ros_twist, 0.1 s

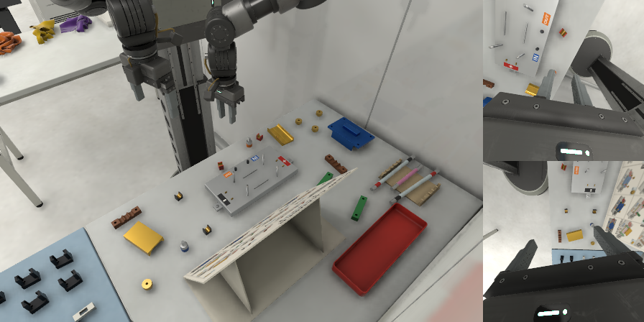R 441 -220 353, 0 0 -100, 90 43 0, 110. L 370 -6 177, 0 0 -100, -93 -36 0, 34. Base. Camera 1077 -318 797, -61 31 -73, 47 88 -2

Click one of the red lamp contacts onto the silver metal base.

right_twist: {linear: {x: 0.000, y: 0.000, z: 0.000}, angular: {x: 0.00, y: 0.00, z: 0.00}}
right_gripper: {position: 0.110}
left_twist: {linear: {x: 0.044, y: -0.064, z: -0.142}, angular: {x: 0.03, y: 0.02, z: 1.23}}
left_gripper: {position: 0.034}
cmd_vel: {linear: {x: 0.000, y: 0.000}, angular: {z: 0.00}}
